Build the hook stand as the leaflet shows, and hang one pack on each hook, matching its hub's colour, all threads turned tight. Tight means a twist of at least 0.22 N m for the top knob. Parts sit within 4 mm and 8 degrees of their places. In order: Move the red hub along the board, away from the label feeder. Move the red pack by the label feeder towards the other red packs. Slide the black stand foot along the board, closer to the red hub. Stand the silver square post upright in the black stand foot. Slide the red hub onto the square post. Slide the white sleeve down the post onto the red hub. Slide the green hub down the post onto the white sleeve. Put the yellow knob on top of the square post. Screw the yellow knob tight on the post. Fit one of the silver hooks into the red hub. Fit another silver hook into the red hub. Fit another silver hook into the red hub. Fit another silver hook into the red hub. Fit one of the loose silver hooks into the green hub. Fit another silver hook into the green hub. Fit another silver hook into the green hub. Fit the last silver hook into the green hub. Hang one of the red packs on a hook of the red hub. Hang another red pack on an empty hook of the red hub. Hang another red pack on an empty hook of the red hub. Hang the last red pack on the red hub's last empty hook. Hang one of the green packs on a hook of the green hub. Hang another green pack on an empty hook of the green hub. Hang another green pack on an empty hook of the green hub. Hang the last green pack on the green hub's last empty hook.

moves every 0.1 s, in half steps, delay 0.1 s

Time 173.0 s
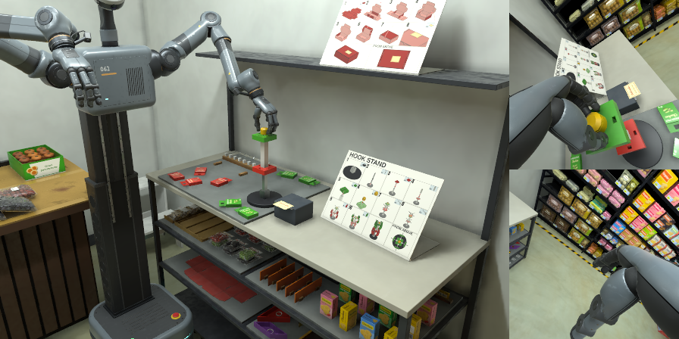C520 R386555539500600500567499426096t517487622i529606623m506607625r482607621e284511591 L511617684494600504418493556039t517481624i526426625m506426624r487460566e451515755

L502500501500444503500
L502500501502420504500
L504498501502406504500
L504498501501400506500
L503500502501400506500
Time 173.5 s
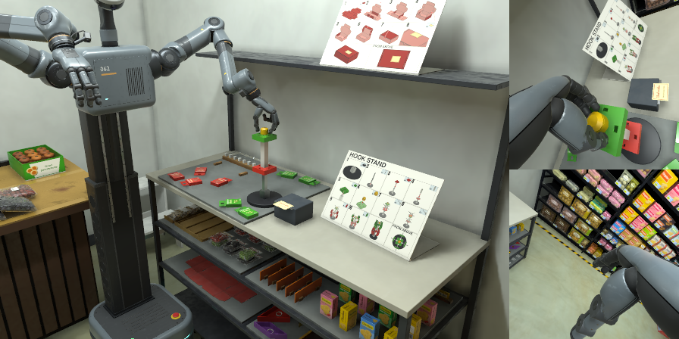C520 R385555539501600500567499426096t517487622i529606623m506607625r482607621e284511591 L511617684489599498402489486039t517481624i526426625m506426624r487460567e457523755

L500500503501400506500
L499500504500406503500
L498500503500420503500
L497498500500444503500
L497498500500474503500
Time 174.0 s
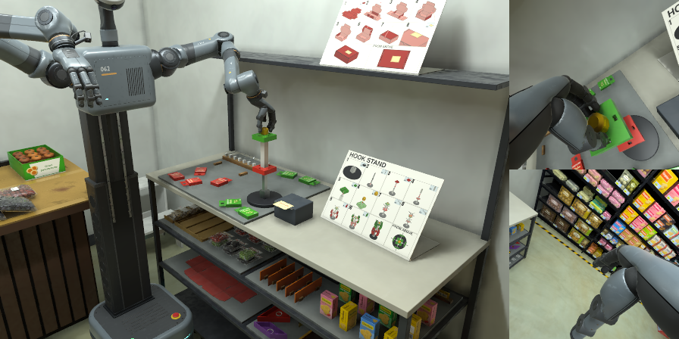C520 R386555538500600500567499426096t517487622i529606623m506607625r482607621e284511591 L511617684492599489439486422039t517481624i526426625m506426624r487460567e467537750

hold
L499502502500500500500
L500500500
hold
L501500498500502500500t500495500i499506500m500505500
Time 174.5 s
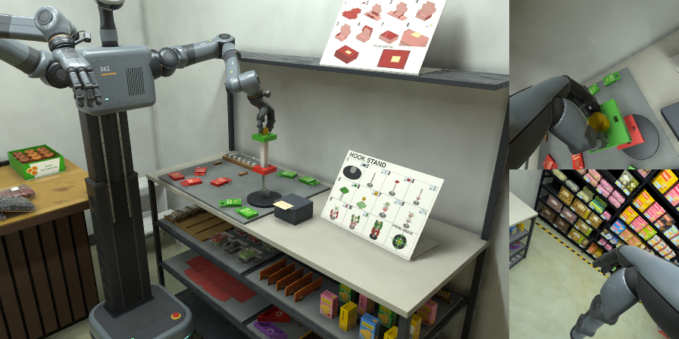C520 R386555539501600500567499426096t517487622i529606623m506607625r482607621e284511591 L511617685492599489442486420039t517481624i526426625m506426624r487460567e467538750

L500502500500504500500
L500502500500506500500t500495500i499506500m500505500
Lt500501500i499506500m500505500
L499502502t501500500i500502500m500502500
Lt501488497i500506498m500505498r500500499
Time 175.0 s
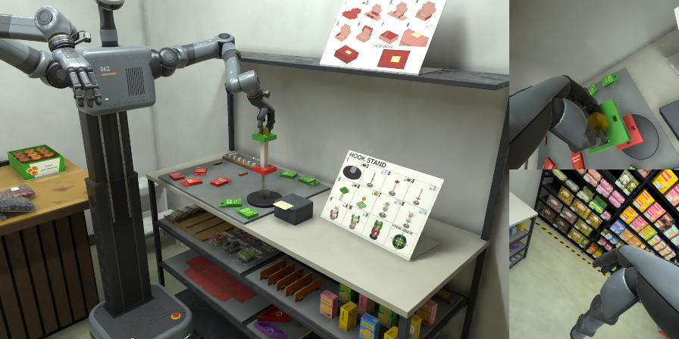C520 R385555539501600500567499426096t517487622i529606623m506607625r482607621e284511591 L511617684492599489439486422029t517479624i525433625m506433625r487460567e467537750

L500502500500512500500t502474493i499510497m500509496r500500497
L501500498500536500500t503468489i499514495m500512495
L501500498500566500500m500512495r500500497
L498500499498594499500i499516495m500514495r500500497
L498500499498610499500t503472491i499515496r500500497
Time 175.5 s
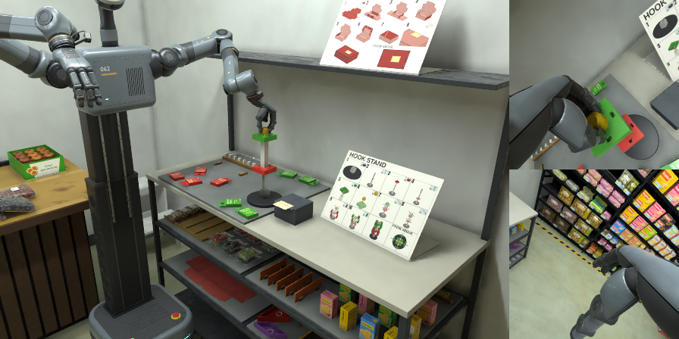C520 R386555538500600500567499426096t517487622i529606623m506607625r482607621e284511591 L511617684488599494411486457025t517475623i525434625m506433624r487460563e462529753

L497500498498616499500t502474492i499514496m500513495r500500497
L497500498499614502500t502476492i499513496m500512495r500500497
L498500499499606502500t502478494i499512497m500511496
L501500498498596499500t502480494i499511497m500510496r500499497
L500500500497580498500t501481495m500509497
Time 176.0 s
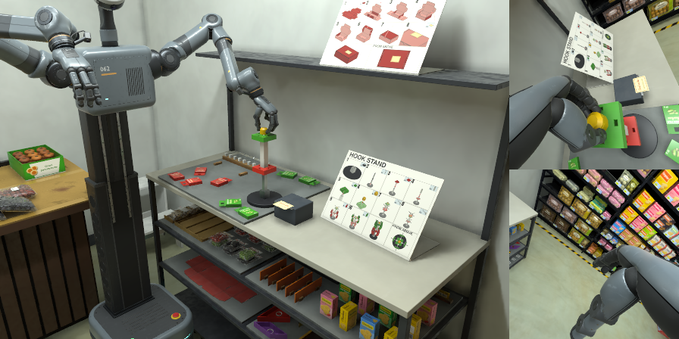C520 R386555539500600500567499426096t517487622i529606623m506607625r482607621e284511591 L510617684488599508416486552025t517475623i525434625m506433624r487459559e453516755

L500500500498566499500i499510497
L500500500500560500500t501482495m500508497r500499499
L500500500500560500500i499509497
L500500500500564500500r500499499
L498500499500566500500
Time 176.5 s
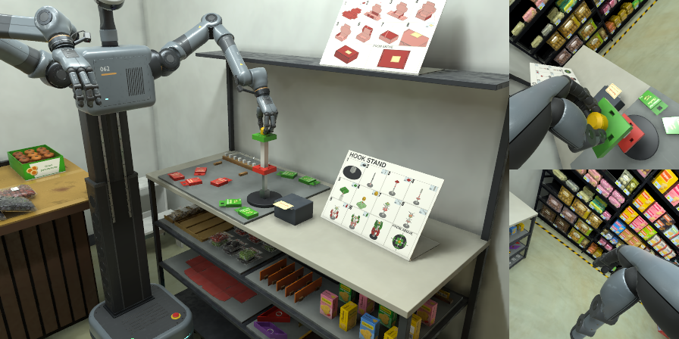C520 R385555538501600500567499426096t517487622i529606623m506607625r482607621e284511591 L511617684494599513459486590025t516475623i525433625m506433624r486458557e454518755

L497500500500566500500t502479494i499511497m500510496
L497500500500578500500i499512497
L497500500500596500500t502478494
L497500500500610500500
L498500503500616500500
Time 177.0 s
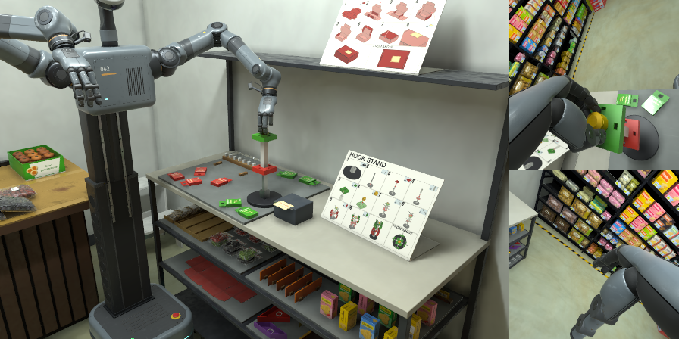C520 R386555539501600500567499426096t517487622i529606623m506607625r482607621e284511591 L510617684505599513536486592025t516475623i525434625m506433624r486457556e462528753

L498500503501618498500
L498500503501618498500t502480495i499511497
L499500504501618498500
L501500506501618498500
L502502504501618498500e522524464
